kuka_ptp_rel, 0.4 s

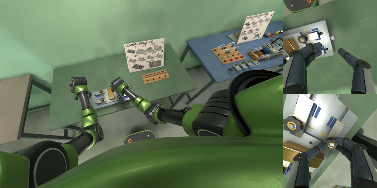R joints -32 20 68 5 -56 171, 540 78 95, -11 -9 -99, -76 -64 14, 23, tips 0 -20 145, 12 20 147, -12 19 146. L joints 8 12 90 -35 -85 -117, 558 353 171, 0 -1 -100, 29 96 -1, 41, tips 0 30 145, 12 -29 146, -12 -29 147. Torso joints 833. Base. Camera 94 -14 957, 42 -11 -90, -25 -97 0

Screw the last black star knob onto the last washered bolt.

R: PTP_REL {A1 -0.06, A2 -0.19, A3 0.30, A4 0.99, A5 -0.34, A6 -1.81}
R: GRIP(9.1)
R: SET_thumb({thumb_x 0.0, thumb_y -7.2, thumb_z 2.5})
R: SET_index({index_x 0.0, index_y 6.4, index_z 1.9})
R: SET_middle({middle_x 0.0, middle_y 5.3, middle_z 1.8})
L: GRIP(41.7)
